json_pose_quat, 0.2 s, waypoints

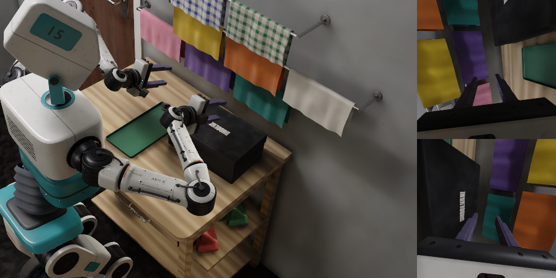R 570 -197 221, 91 10 -40, 40 4 91, 52. L 538 71 222, 91 11 -40, -40 -4 -92, 52. Base. Camera -470 -1209 1480, 50 51 -70, 75 -65 7
{"right": {"position": [0.570, -0.197, 0.221], "rotation": [0.363, 0.561, 0.622, 0.407], "gripper": 0.052}, "left": {"position": [0.538, 0.071, 0.222], "rotation": [0.411, -0.624, 0.557, -0.363], "gripper": 0.052}, "base": [0.000, 0.000, 0.000]}

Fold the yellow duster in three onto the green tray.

{"right": {"position": [0.571, -0.164, 0.232], "rotation": [0.404, 0.532, 0.590, 0.453]}, "left": {"position": [0.541, 0.089, 0.232], "rotation": [0.456, -0.590, 0.530, -0.403]}}
